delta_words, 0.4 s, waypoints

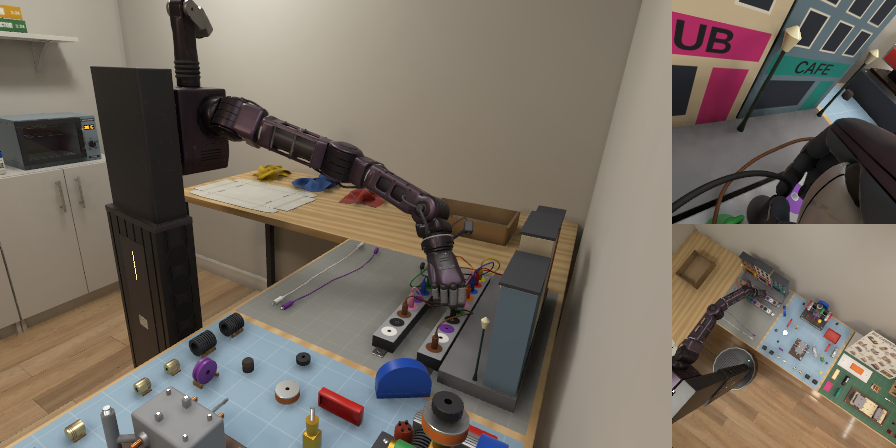R 251 435 710, 18 98 1, 4 0 -100, 0, tips 15 30 90, 16 45 92, 6 37 61, -9 34 55, -18 33 49. Base. Camera 490, 1 35 94, 100 -3 0

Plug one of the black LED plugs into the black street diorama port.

R left 2 down 14 near 2t501508496i502491495m500500496r500500497l501500497 B500500500
